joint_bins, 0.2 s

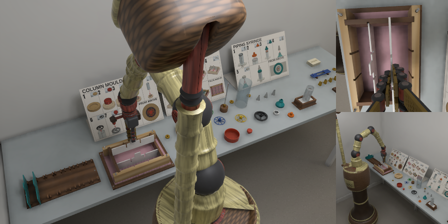R joints 17 22 40 89 0 29 98, 546 -161 148, 0 0 -100, 90 -43 0, 3. Torso joints 423. Base. Camera -242 515 1317, 46 -55 -69, -77 -64 0

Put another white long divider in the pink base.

128 129 128 128 128 127 128 0 128 128 128 128
